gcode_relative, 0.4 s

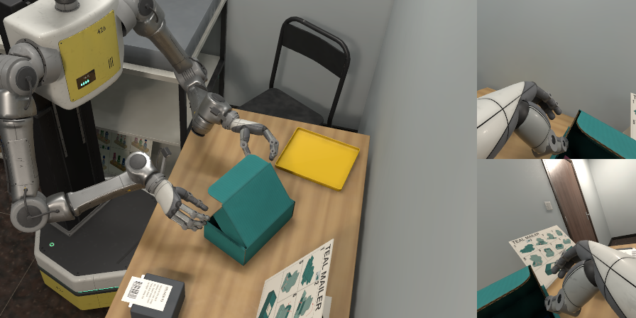R 618 -116 905, 79 41 -46, 56 -78 26, 42, tips 14 22 134, 25 80 135, 6 80 136, -12 80 131. L 639 156 918, 69 -54 -49, -70 -68 -23, 42, tips 14 -22 134, 25 -80 136, 6 -79 135, -11 -80 131. Base. Camera 1197 -904 2137, -36 60 -72, 83 56 5

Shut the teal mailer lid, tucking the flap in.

T1 G91 G1 X16.5 Y-13.7 Z-6.0 A-10.3 B1.0 C12.6 S46.0
T1 M100 (thumb) -0.1 -0.9 0.0
T1 M100 (index) 0.0 2.1 0.0
T1 M100 (middle) 0.0 2.1 0.0
T1 M100 (ring) 0.0 2.1 0.0
T2 G91 G1 X5.9 Y4.6 Z26.8 A9.7 B6.6 C-6.6 S45.9
T2 M100 (thumb) -0.3 2.0 0.0
T2 M100 (index) 0.0 -2.0 0.0
T2 M100 (middle) 0.0 -2.1 0.0
T2 M100 (ring) 0.0 -2.1 0.0
